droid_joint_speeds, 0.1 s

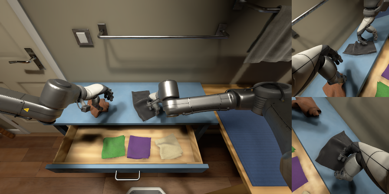R joints 63 44 -82 122 39 -72 74, 549 -45 850, -15 -7 -99, 90 40 -16, 40, tips 14 23 134, 25 78 135, 7 82 135, -11 79 132. L joints 94 79 -127 139 3 -39 102, 519 197 952, 13 -7 -99, -88 46 -14, 47, tips 13 -19 134, 25 -82 135, 7 -82 135, -11 -83 131. Torso joints 715. Base. Head 0 47. Camera 135 1 1413, 68 0 -73, 0 -100 0

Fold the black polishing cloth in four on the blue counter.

[-0.03, -0.03, -0.01, -0.07, 0.03, 0.04, -0.04, 0.61, 0.002, -0.012, -0.005, 0.000, 0.000, 0.000, 0.000, 0.011, 0.010, 0.000, 0.000, 0.000, 0.00, 0.00, 0.00, 0.00, 0.00, 0.00, 0.00, 0.55, 0.000, 0.000, 0.000, 0.000, 0.000, 0.000, 0.000, 0.000, 0.000, 0.000, 0.000, 0.000, 0.000, 0.000, 0.000, 0.00, 0.00, 0.00]
